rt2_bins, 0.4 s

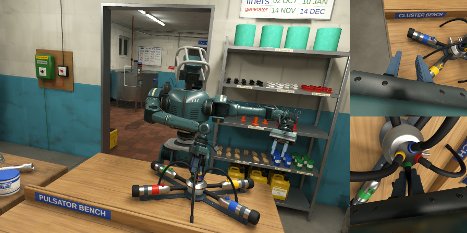R 464 124 131, 36 -16 -92, 85 47 26, 13. L 418 500 260, 66 -26 -71, -36 -93 0, 32. Base. Camera 1449 231 633, -95 -21 -24, -23 97 8

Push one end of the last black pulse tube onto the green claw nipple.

0 128 121 143 122 124 126 255 128 128 128 128 128 128 181 128 128 128
